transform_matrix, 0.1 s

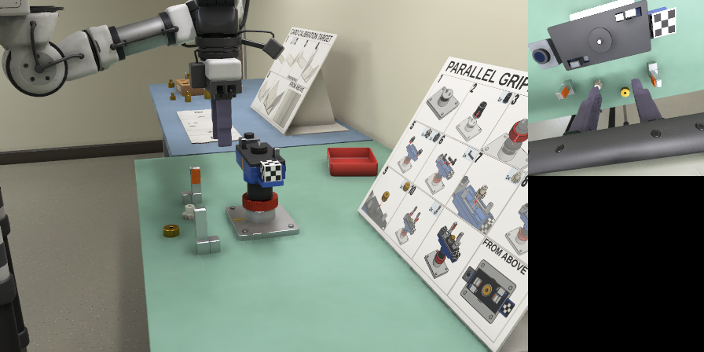R 481 -353 159, -1 0 -100, -21 -98 0, 42. Base. Camera 178 -1156 367, 40 86 -31, 90 -43 -2
matrix: 0.979 -0.205 -0.006 0.481 -0.205 -0.979 -0.001 -0.353 -0.005 0.002 -1.000 0.159; gripper: 0.042
base: 0.000 0.000 0.000

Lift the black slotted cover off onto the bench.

matrix: 0.979 -0.204 -0.002 0.517 -0.204 -0.979 0.000 -0.357 -0.002 0.000 -1.000 0.185
